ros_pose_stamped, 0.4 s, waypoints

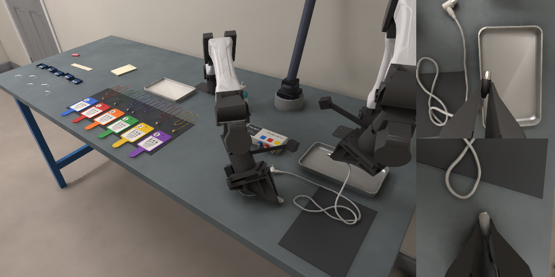R 439 200 816, 18 56 -81, 85 33 41, 12. L 292 278 892, -9 -32 -94, -97 24 1, 12. Camera 912 436 1387, -59 -55 -59, -64 76 -7
right_pose: {position: {x: 0.4389, y: 0.2000, z: 0.8164}, orientation: {x: -0.495, y: -0.812, z: -0.298, w: 0.074}}
right_gripper: {position: 0.0124}
left_pose: {position: {x: 0.2923, y: 0.2783, z: 0.8917}, orientation: {x: 0.609, y: -0.774, z: 0.102, w: 0.136}}
left_gripper: {position: 0.0124}

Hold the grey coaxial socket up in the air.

right_pose: {position: {x: 0.4420, y: 0.2024, z: 0.8194}, orientation: {x: -0.494, y: -0.811, z: -0.306, w: 0.070}}
right_gripper: {position: 0.0232}
left_pose: {position: {x: 0.2544, y: 0.2808, z: 0.8843}, orientation: {x: 0.498, y: -0.849, z: 0.096, w: 0.145}}
left_gripper: {position: 0.0117}
